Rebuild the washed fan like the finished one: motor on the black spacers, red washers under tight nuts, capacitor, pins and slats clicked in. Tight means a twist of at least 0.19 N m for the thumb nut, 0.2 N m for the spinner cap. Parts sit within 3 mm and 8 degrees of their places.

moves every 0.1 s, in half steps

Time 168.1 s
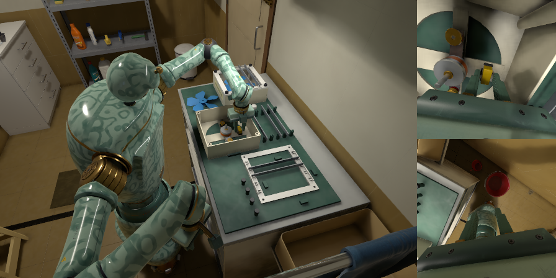C547 R482667313501600501446501416038e426630271 L528700454501600499597499525028e493626515

L498500500
L498498500
L498486500
L496466503500496500508
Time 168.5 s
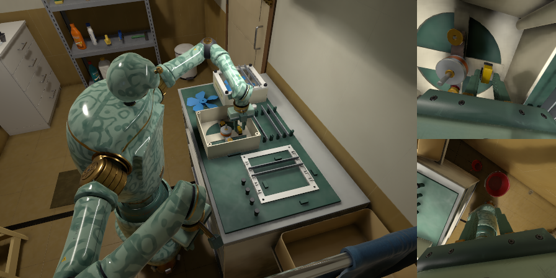C547 R482667313501600501446501416038e426630271 L528698454501600499597500525028e493626515

L489442516500482500500
L476426537500470500516
L458424562500458500500
L446430585500452502509
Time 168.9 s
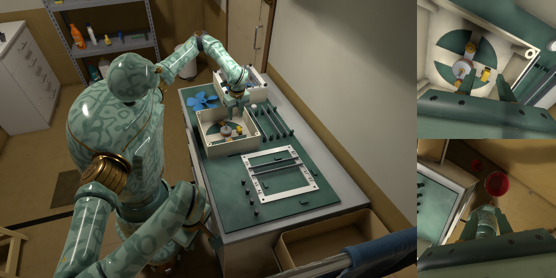C547 R482667313501600501446501416038e426630271 L522684463501600499588499547055e484620522

L436444598500450502500
L431460603500450502509e400544576
L429478606502450502500e397576573
L429494608502450502500e396592559
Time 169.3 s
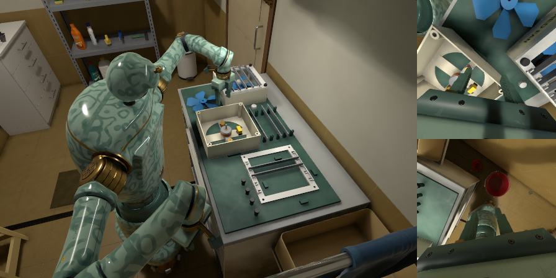C547 R482667313501600501446501416038e426630271 L508676485502600499566500575063e463628538

L433518603502452502500
L439538592502454502500
L455560569503458504500
L469574546503464504500
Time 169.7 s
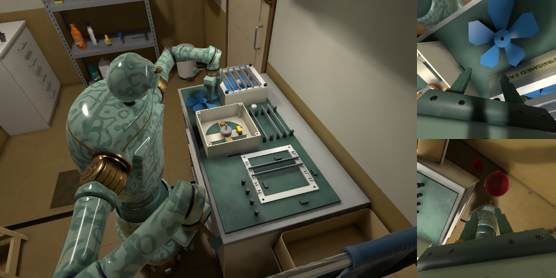C547 R482667313501600501446501416038e426630271 L497686502501600499539500592063e443647545

L484566523502476502500
L492546510502486500500
L498522500500494500500
L500508500
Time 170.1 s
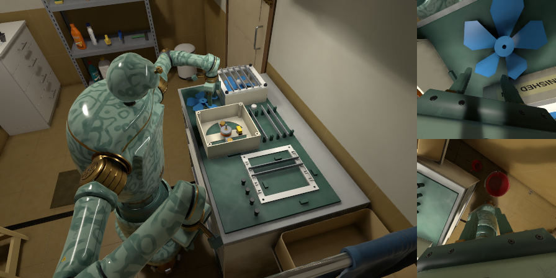C547 R482667313501600501446501416038e426630271 L496694504500600500530500595063e438652545

L500500500
hold
L498500500
L500510500
L500522500
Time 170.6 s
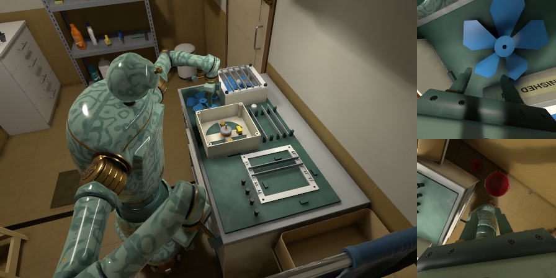C547 R482667313501600501446501416038e426630271 L496696504500600500530500595063e437652545

L498536498
L498544498500498500500e494494501
L498540500e496492501
L500530500e494494503
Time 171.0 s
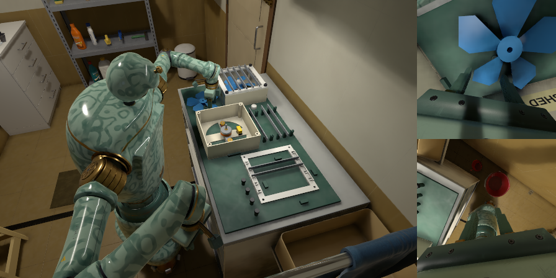C547 R482667313501600501446501416038e426630271 L496704504500600500529500596063e437651545

hold
L500504500
hold
L500500500500500500487
hold
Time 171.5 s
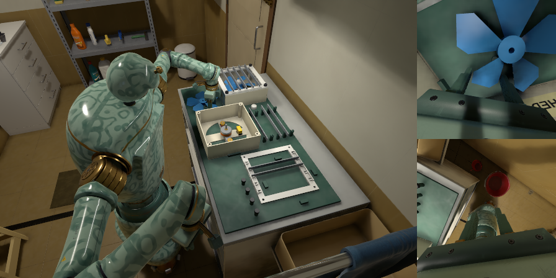C547 R482667313501600501446501416038e426630271 L496705504500600500529500596055e437651545

hold
L498498500
L498498500500500500495
hold
hold
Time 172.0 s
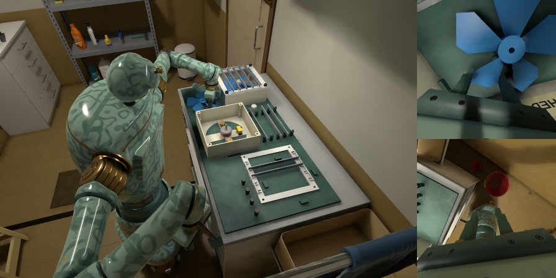C547 R482667313501600501446501416038e426630271 L496705504500600500529500596055e436651545

L500482500
L500460500
L500424500
L500396498500500500500
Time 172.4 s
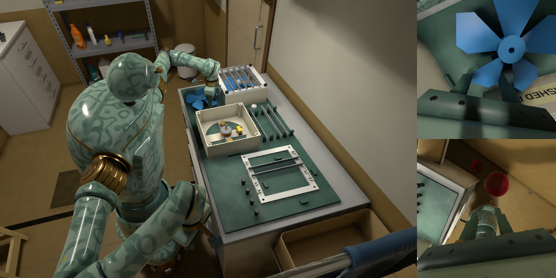C547 R482667313501600500446501416038e426630271 L496697504501600500529500596055e437650545

L500388498
L499400496500502500500
L503424483500510500500
L508450462500518502500
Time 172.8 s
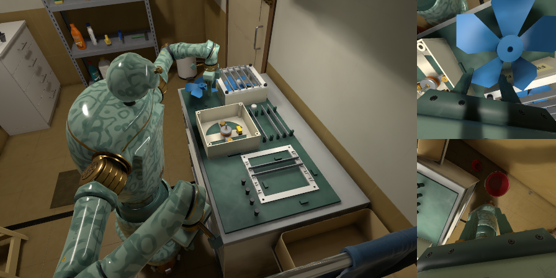C547 R482667313501600500446501416038e426630271 L496676502501600499532500595055e442644545

L515472424500530502500
L522484393500542500500
Re500500502 L525494374500548500500e607434463
L526500368498550500500e612430446
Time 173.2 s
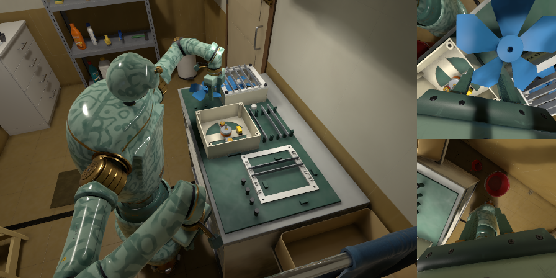C547 R482667313501600500446501416038e426630271 L500673482500600500557500582055e461633540

L525506366498552498500e616442431
L525512364498552498500
L525516364498552500500
L526522368498550500500
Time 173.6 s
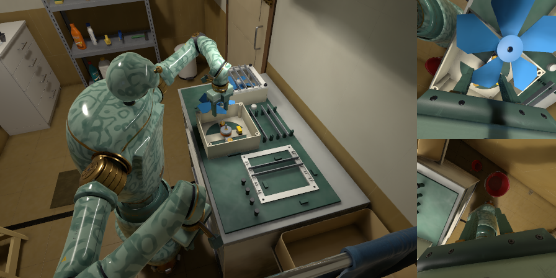C547 R482667313501600500446501416038e426630271 L505675454500600500583500556055e485623522

L522530382498546498500
L518534404498540498500
L512534439498526498500
L505530473498514498500
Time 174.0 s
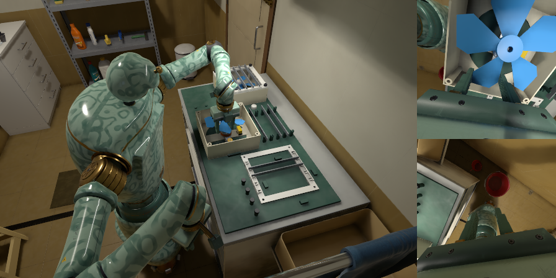C547 R482667313501600500446501416038e426630271 L509681433500600500595500531055e499626505

L503518493
L500506500
hold
hold
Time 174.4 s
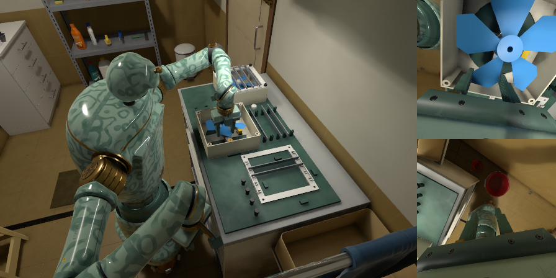C547 R482667313501600501446501416038e426630271 L509684432501600499596500529055e500628505

L500500500502500500500
L502502502506500501500
L502504502513500502500
L502508502
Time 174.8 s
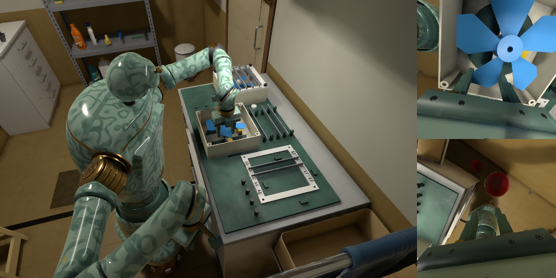C547 R482667313501600500446501416038e426630271 L510685433500600505596499529055e501627502

L500510500504500501500
L498510502
L498510500
L500510500
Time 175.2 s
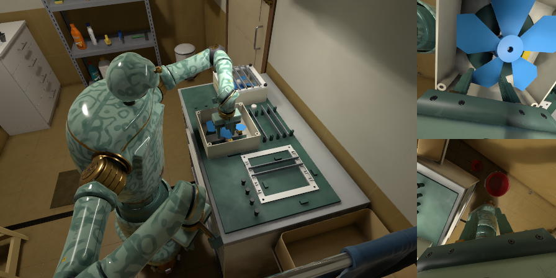C547 R482667313501600500446501416038e426630271 L510687433499600505596499529055e502628501

L500510500
L500510500
L498510500
L498510500
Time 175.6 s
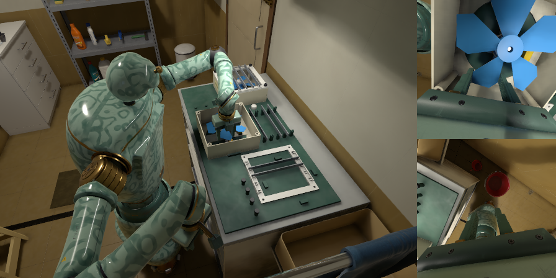C547 R482667313501600501446501416038e426630271 L510690433499600505596499529055e502629501

L500510500
L500510500
L500508500
L498508500
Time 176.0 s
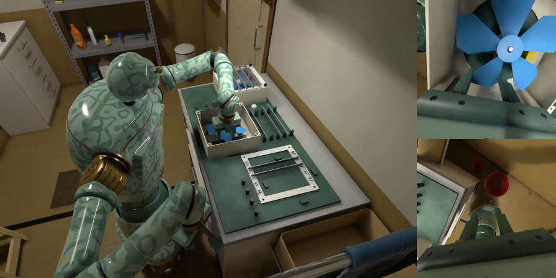C547 R482667313501600501446501416038e426630271 L510692433499600505596499529055e502631501

L498508500
L498506500
L500502500
hold
hold
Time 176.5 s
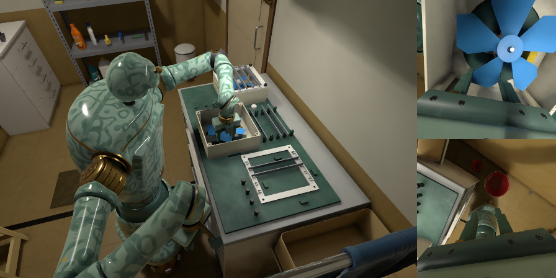C547 R482667313501600501446501416038e426630271 L510693433499600505596499529055e502632501

L500500500500500500510
hold
hold
hold
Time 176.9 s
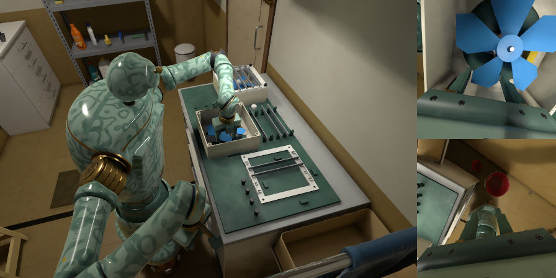C547 R482667313501600501446501416038e426630271 L510693433499600506596499529065e502632501

L498490500
L498476500
L498454500
L500434500
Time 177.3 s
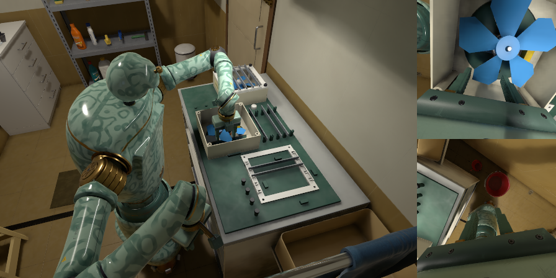C547 R482667313501600501446501416038e426630271 L510688433499600505596499529065e502628501

L504432510500500500497
L512446522
L529464548502498500497
L548474577504496501500
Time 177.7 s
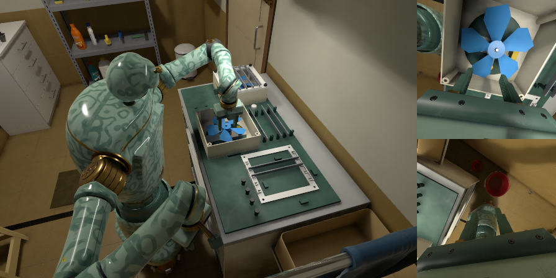C547 R482667313501600501446501416038e426630271 L513677438499600506596499529059e498622505

L560482599504496501496
L564490609502496502500
L566496612504496501495
L568502612504496501500
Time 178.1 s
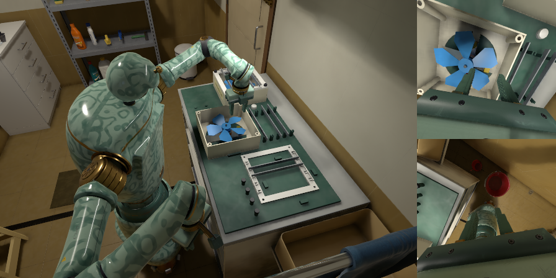C547 R482667313501600501446501416038e426630271 L526674459498600507595500532050e491625517

L568508612504496501496
L568514612504496501500
L568520612506496499500
L566528610506496499500
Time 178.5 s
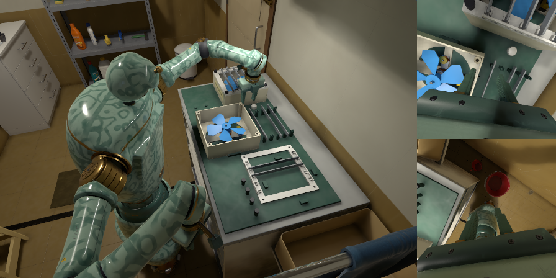C547 R482667313501600501446501416038e426630271 L541677483496599510594501535046e487630522

L560540599504496499500
L549552583504496499500
L534554555
L517548528504498499500
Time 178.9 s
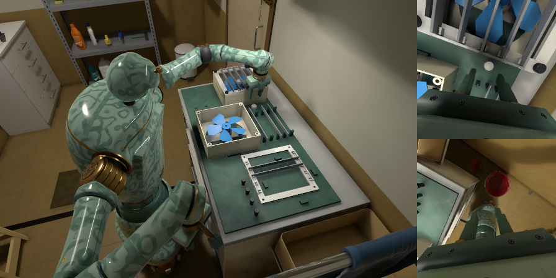C547 R482667313501600501446501416038e426630271 L551687500495599512593500537046e488636523

L506532509
hold
L500502498500500498500
hold
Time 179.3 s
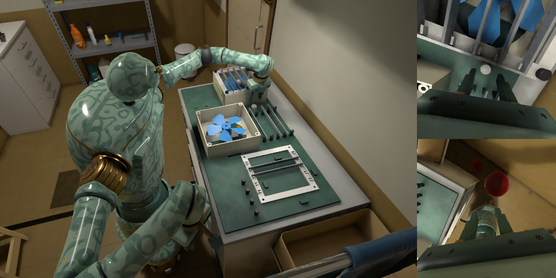C547 R482667313501600501446501416038e426630271 L552691501495599512592500538046e488638522

L500500500
L500506500
L500520500
L498536498
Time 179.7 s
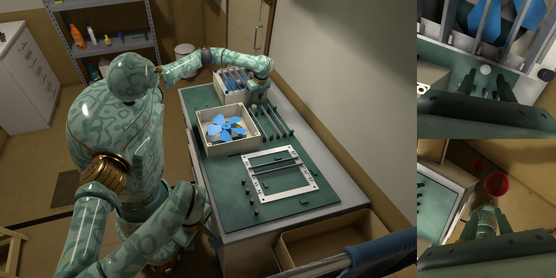C547 R482667313501600501446501416038e426630271 L552693501495599512592500538046e488639522

L498548498
L500548498
L500542500
L500528500
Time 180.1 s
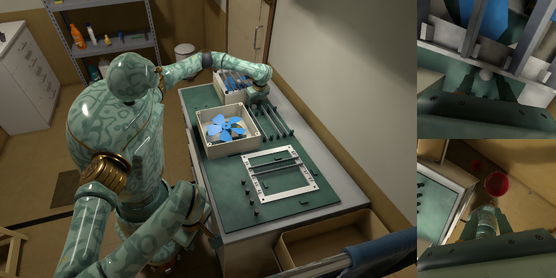C547 R482667313501600500446501416038e426630271 L552702501495599513593500538046e488643522

L498512500
hold
hold
L500498500500500500480
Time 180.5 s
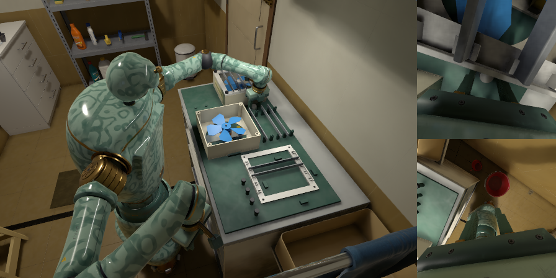C547 R482667313501600501446501416038e426630271 L552705501495599512593500538046e488644522

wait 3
L498500500500500500495
hold
hold
L500482500500496500500
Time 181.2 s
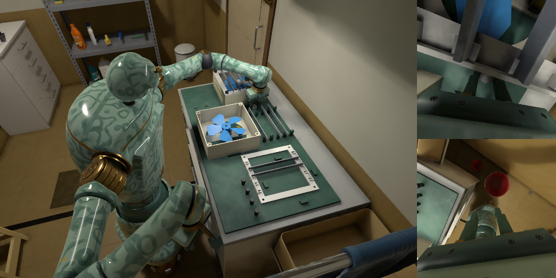C547 R482667313501600501446501416038e426630271 L552704501495599513592500538031e488644522

L497462496500488500500
L489432486500468500500
L475412472500450500500
L459406448500436500500
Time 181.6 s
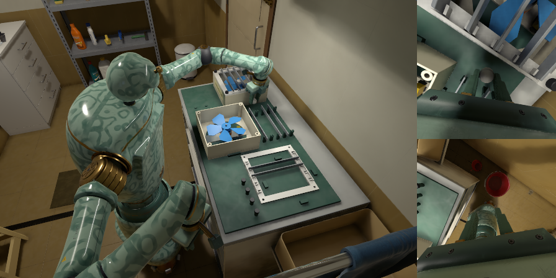C547 R482667313501600500446501416038e426630271 L549690497493599510579499561031e488638522

L443412427500430500500
L430426413500426502500
L420440404498426502500
L417458399498426502500
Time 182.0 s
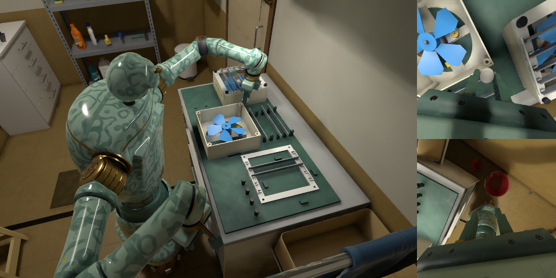C547 R482667313501600500446501416038e426630271 L534675478489599505538499593031e486626522

L415472395498426502500
L414490393498424502500
L417506397498426502500
L430528413498436502500
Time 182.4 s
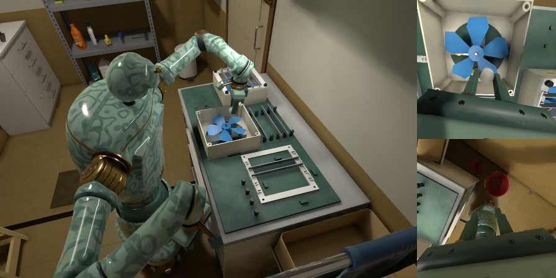C547 R482667313501600500446501416038e426630271 L517674457487599499486500599031e486619520

L446542434498446500500
L467546463498462500500
L485540484498478500500
L495524495
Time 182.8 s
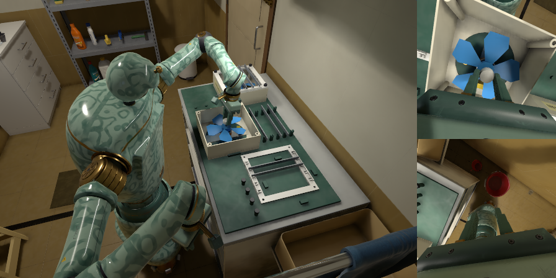C547 R482667313501600500446501416038e426630271 L512683450487599495463500593031e488620518

hold
hold
hold
L500502500
L500504500
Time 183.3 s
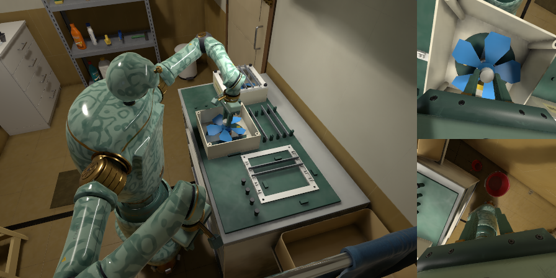C547 R482667313501600500446501416038e426630271 L512684450488599495463501593031e488620518

L500506500498500500500
L500508500
L500510500
L500512500
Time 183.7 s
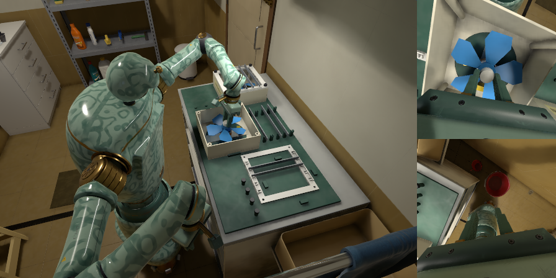C547 R482667313501600500446501416038e426630271 L512685450487599494463501593031e489621518

L500500500
hold
L500498500
hold
hold
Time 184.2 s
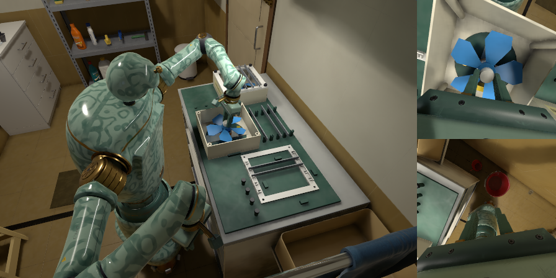C547 R482667313501600501446501416038e426630271 L512685450488599494463501593031e489621518

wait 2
L498500500
hold
L498504500
L498508500502500500500
hold
L500502500
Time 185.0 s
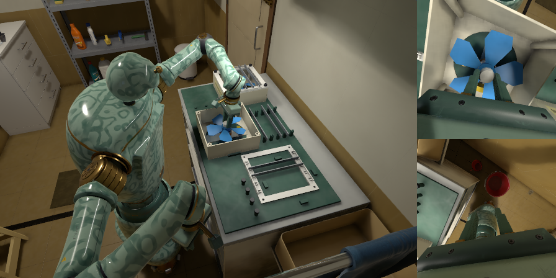C547 R482667313501600500446501416038e426630271 L512687450488599494463501593031e489622518

hold
hold
L500500500500500500510
L500500500500500500509
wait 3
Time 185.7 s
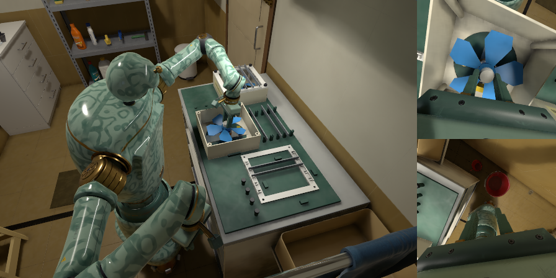C547 R482667313501600501446501416038e426630271 L512687450488599494463501593040e489622518

hold
L498500500
L498500500504484489500
L500500502512464476500
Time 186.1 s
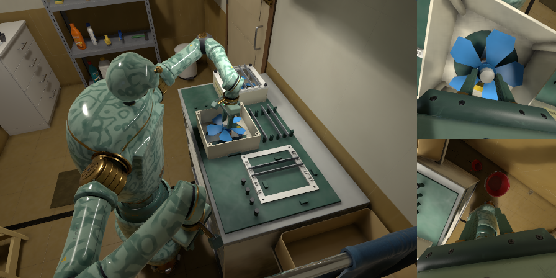C547 R482667313501600500446501416038e426630271 L512687450493600496456501590040e489621518

L500498500512452478500
L498496498507450491487
L496498499502462498500
hold
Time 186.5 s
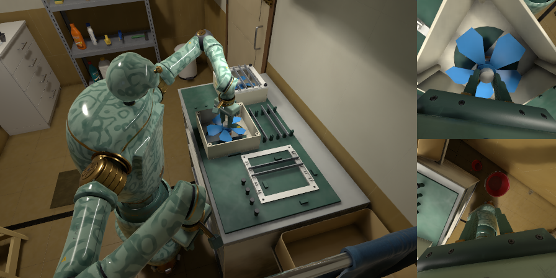C547 R482667313501600500446501416038e426630271 L512687450501600500431501573031e488617517

hold
L498498500500500500495
L498500500500524500500
L498500500500560502500
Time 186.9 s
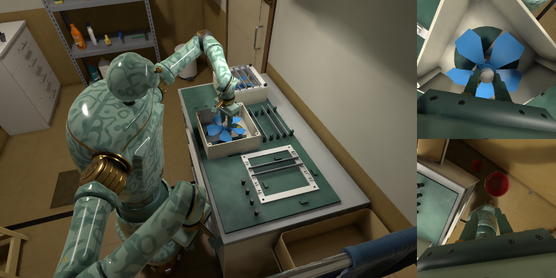C547 R482667313501600501446501416038e426630271 L512687449501600500440501580031e488617517

L498500500500590502500
L498500500500606500500
L498500500500614500500
L498500500500616500500
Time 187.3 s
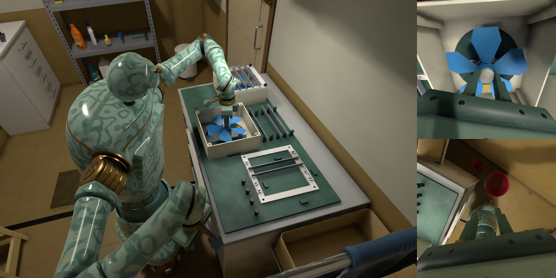C547 R482667313501600501446501416038e426630271 L512687449501600499513501599031e489623518

L498500500500616500500
L498500500500616500500
L498500500500616500500
L498500500500616500500
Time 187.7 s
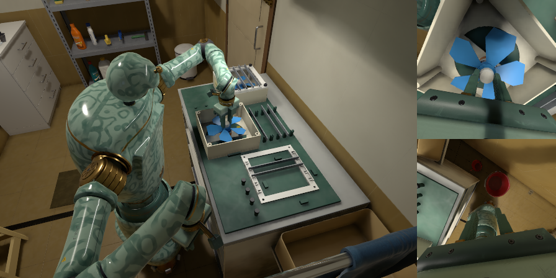C547 R482667313501600501446501416038e426630271 L512687449501600499583500556031e490628519

L498500500500616500500
L498500500502616500500
L500500500500616500500
L500500500500616500500
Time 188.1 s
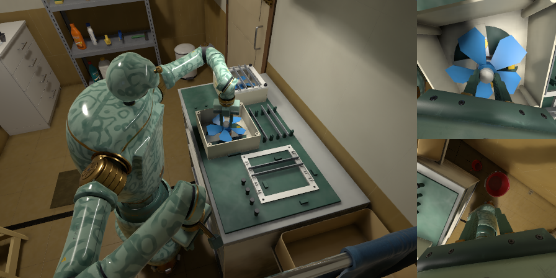C547 R482667313501600501446501416038e426630271 L511687450500600499597500476031e491634519

L500500500500616498500
L500500500500616498500
L500500500500616500500
L500500498500618500500
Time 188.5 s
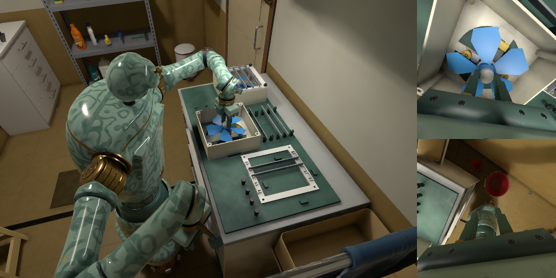C547 R482667313501600501446501416038e426630271 L511687450500600499546500411031e491639519

L500500498500616498500
L500500498500616498500
L500498498500616500500
L500498498500616500500
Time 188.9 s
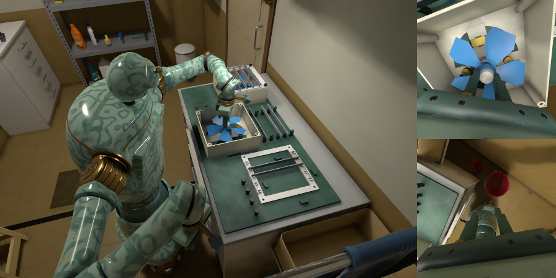C547 R482667313501600500446501416038e426630271 L511687450500600500465500406031e492645518

L500498498498616500500
L500498498498616500500
L500498498498608498500
L499498496498596498500
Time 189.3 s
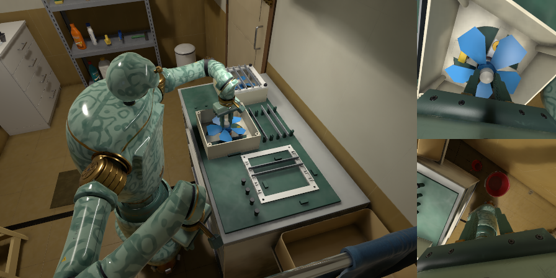C547 R482667313501600500446501416038e426630271 L511687450500600499408500460031e492651517

L499498496500564500500
L499498496500528500500
hold
hold
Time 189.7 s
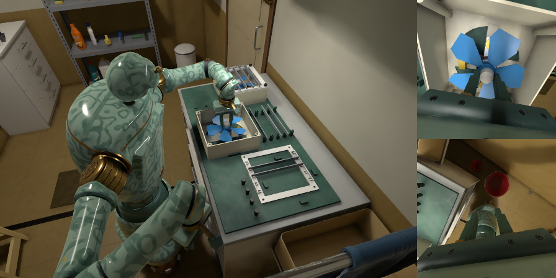C547 R482667313501600500446501416038e426630271 L511687450500600500402500480031e493653516

L500498500500500500500
hold
hold
hold
L500500500500500500500
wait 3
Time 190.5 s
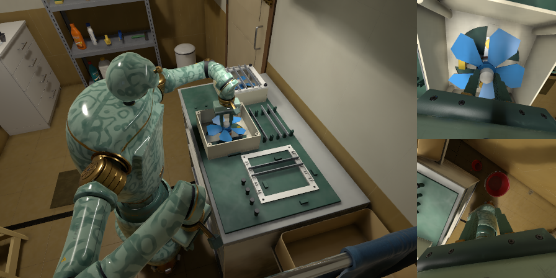C547 R482667313501600500446501416038e426630271 L512687450500600500402500481031e492653516

L500500500500500500510
L500500500500500500509
hold
L498498500
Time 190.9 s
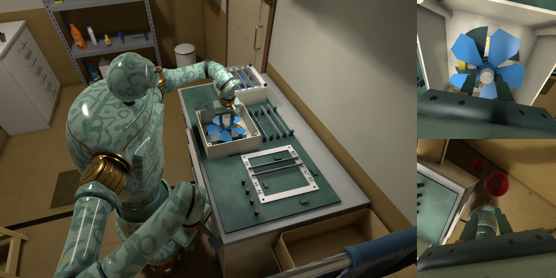C547 R482667313501600501446501416038e426630271 L512687450500600500402500481040e492653516

L498498500500496500500
L498498498498468500500
L500500498498434500500
L500498498500406500500
